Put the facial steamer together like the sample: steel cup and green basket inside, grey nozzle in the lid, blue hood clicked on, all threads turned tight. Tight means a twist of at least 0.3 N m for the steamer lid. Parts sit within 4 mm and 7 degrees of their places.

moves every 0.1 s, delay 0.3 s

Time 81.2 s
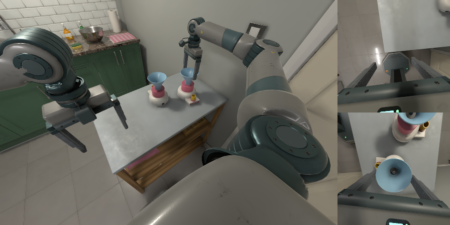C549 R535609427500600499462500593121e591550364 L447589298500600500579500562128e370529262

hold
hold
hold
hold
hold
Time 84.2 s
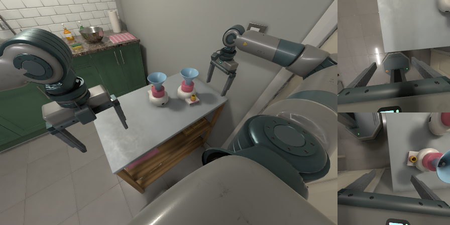C549 R568608389501600500462500593128e630550331 L447589298500600500579500562128e370529262

hold
hold
hold
hold
hold
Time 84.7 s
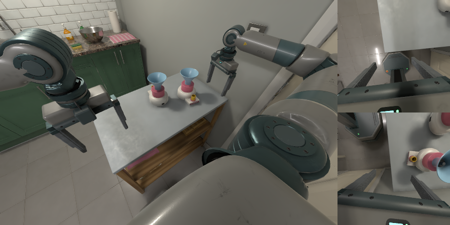C549 R568608389501600500462500593128e630550331 L447589298500600500579500562128e370529262

hold
hold
hold
hold
hold
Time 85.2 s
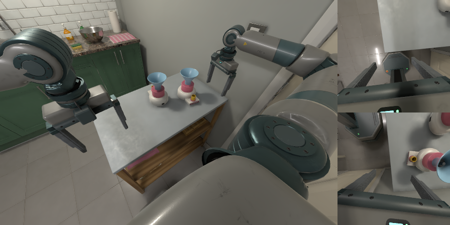C549 R568608389501600500462500593128e630550331 L447589298500600500579500562128e370529262

done
